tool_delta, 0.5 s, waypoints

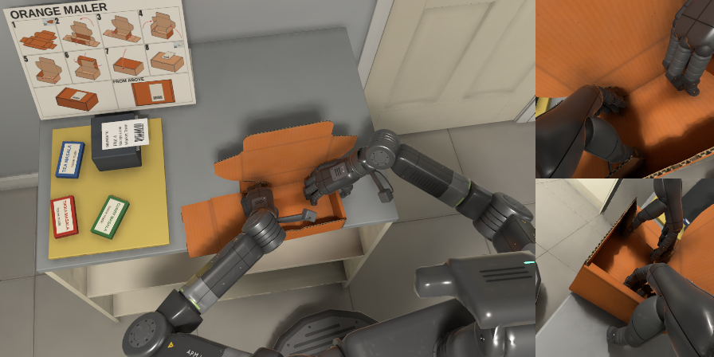R 185 1231 513, 0 100 1, -98 0 -22, 62, tips 15 8 124, 21 85 125, 4 86 125, -13 86 122, -28 88 109. L 34 1223 466, 13 99 4, 23 1 -97, 71, tips 15 -9 126, 21 -96 127, 4 -95 126, -13 -100 121, -28 -98 105. Base. Camera 2048, 2 91 42, 100 -2 0

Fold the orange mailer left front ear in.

R503498517506501500508t500500500i501512500m498503502r500500500 L408501475498504500512t500512498i500495498m500498500r500500500l500498499 B500500500
